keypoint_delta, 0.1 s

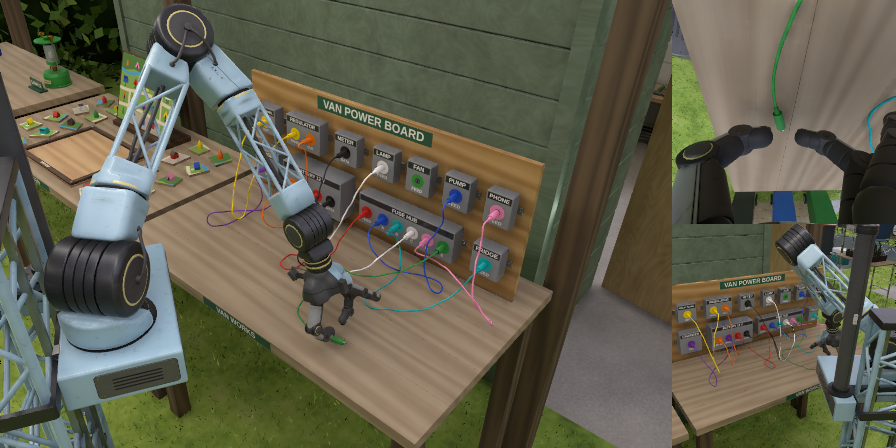R 11 945 1006, 23 97 -9, 60 -7 79, 26, tips 0 -26 157, 30 125 157, 0 23 160, -30 125 157. Base. Camera 985, 0 54 84, 100 -1 0

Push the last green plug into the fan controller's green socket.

R496509495509500507497500505t500500500i500501500m500500500r500501499 B500500500
